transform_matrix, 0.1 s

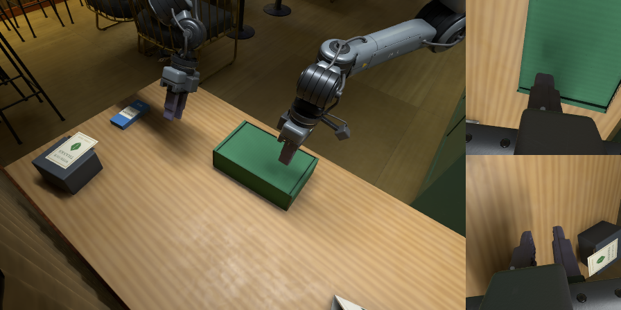R 384 -237 158, 47 2 -88, 88 3 47, 24. L 322 78 142, 14 -6 -99, -99 1 -15, 0. Base. Camera 775 205 678, -55 -34 -77, -57 82 5
right matrix: -0.042 0.881 0.472 0.384 0.999 0.035 0.024 -0.237 0.005 0.472 -0.881 0.158; gripper: 0.024
left matrix: -0.019 -0.989 0.144 0.322 -0.998 0.010 -0.060 0.078 0.058 -0.145 -0.988 0.142; gripper: 0.000
base: 0.000 0.000 0.000

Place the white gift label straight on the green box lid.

right matrix: -0.060 0.849 0.525 0.410 0.998 0.049 0.035 -0.291 0.004 0.526 -0.851 0.157
left matrix: -0.019 -0.993 0.115 0.329 -0.998 0.011 -0.067 0.079 0.065 -0.116 -0.991 0.142
